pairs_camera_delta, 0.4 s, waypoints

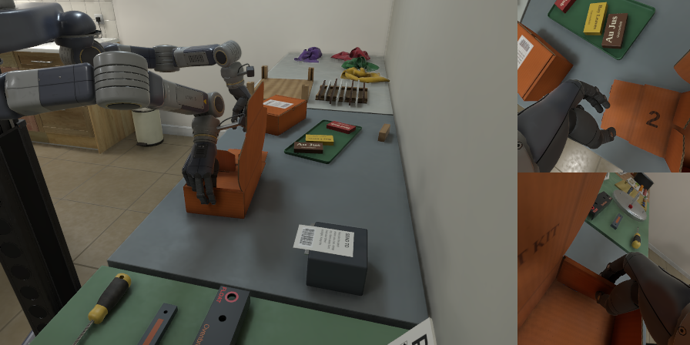R -120 63 898, 9 91 41, -20 42 -89, 4, tips 15 39 122, 24 58 124, 6 58 124, -10 44 55, -22 41 51. L -59 -153 1188, -27 95 15, -74 -11 -66, 34, tips 15 -22 124, 24 -71 126, 6 -72 126, -10 -40 66, -21 -39 59. Base. Camera 539, -1 -88 -48

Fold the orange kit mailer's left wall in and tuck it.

R: position x=+0 y=+9 z=+6 rotation rx=+0.3 ry=+0.1 rz=-0.2 grip=-4 thumb thumb_x=+1 thumb_y=+12 thumb_z=-4 index index_x=-1 index_y=-7 index_z=-2 middle middle_x=+0 middle_y=-7 middle_z=-3 ring ring_x=+0 ring_y=+0 ring_z=+1 little little_x=+1 little_y=+0 little_z=+1 | L: position x=+10 y=+22 z=+34 rotation rx=-5.7 ry=-29.8 rz=-7.2 grip=-1 thumb thumb_x=+0 thumb_y=+0 thumb_z=+0 index index_x=+0 index_y=+0 index_z=+0 middle middle_x=+0 middle_y=-1 middle_z=+0 ring ring_x=+0 ring_y=-1 ring_z=+0 little little_x=+0 little_y=+0 little_z=+0 | base forward=+0 left=+0 turn_left=+0.0
